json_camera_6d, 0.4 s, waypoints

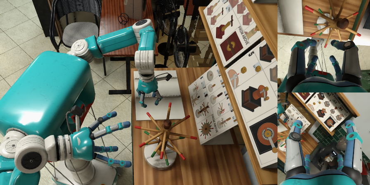R -51 121 618, 91 -9 39, 30 80 -51, 126, tips 0 -73 123, 72 0 123, 0 72 123, -72 0 123. L 46 32 999, 11 71 69, 82 33 -47, 53, tips 0 34 123, 34 0 123, 0 -33 123, -33 0 123. Base. Camera 2054, 2 -61 -79
{"right": {"position": [-0.051, 0.121, 0.618], "rotation": [0.272, -0.587, -0.762, 0.299, 0.805, -0.513], "gripper": 0.126, "thumb": [0.000, -0.073, 0.123], "index": [0.072, 0.000, 0.123], "middle": [0.000, 0.072, 0.123], "ring": [-0.072, 0.000, 0.123]}, "left": {"position": [0.046, 0.032, 0.999], "rotation": [0.565, -0.617, 0.548, 0.819, 0.333, -0.468], "gripper": 0.053, "thumb": [0.000, 0.034, 0.123], "index": [0.034, 0.000, 0.123], "middle": [0.000, -0.033, 0.123], "ring": [-0.033, 0.000, 0.123]}, "base": [0.000, 0.000, 0.000]}

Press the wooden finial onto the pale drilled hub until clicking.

{"done": true}
